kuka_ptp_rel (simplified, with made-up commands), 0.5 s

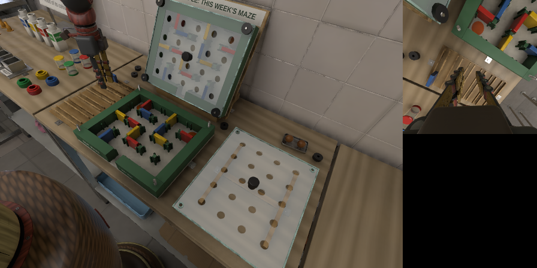R joints -43 27 34 77 0 43 91, 485 417 968, -3 -3 -100, -75 -66 4, 32. Torso joints 332. Base. Camera 220 -294 1453, 51 41 -76, 67 -74 5

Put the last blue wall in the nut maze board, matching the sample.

PTP_REL {A1 -1.94, A2 15.70, A3 -8.18, A4 -17.71, A5 -0.17, A6 9.00, A7 29.99}
